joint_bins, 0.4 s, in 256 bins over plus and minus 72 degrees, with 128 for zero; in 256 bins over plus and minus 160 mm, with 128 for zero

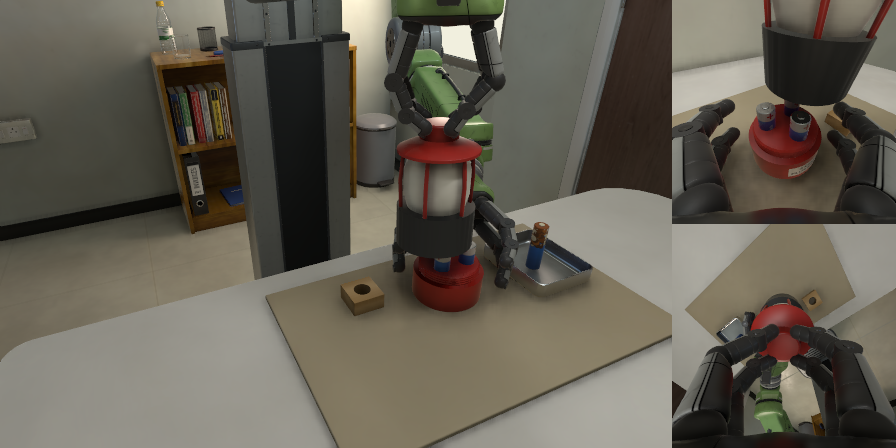R joints -14 22 47 49 66 -156 -154, 593 -71 231, 3 -1 -100, -57 -82 -1, 10, tips 20 -12 144, 18 14 145, -18 14 145, -18 -16 145. L joints -14 2 0 74 92 -30 7, 596 -38 52, 74 -62 -26, -64 -77 0, 107, tips 18 62 147, 18 -62 146, -18 -62 147, -18 62 146. Torso joints 753. Base. Camera 966 -344 372, -80 34 -50, 40 92 -2

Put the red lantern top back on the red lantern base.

124 138 114 124 122 136 125 0 128 128 128 128 128 128 128 128 128 128 128 128 128 128 128 128 129 128 127 217 128 128 128 128 128 128 128 128 128 128 128 128 128 128 128 128
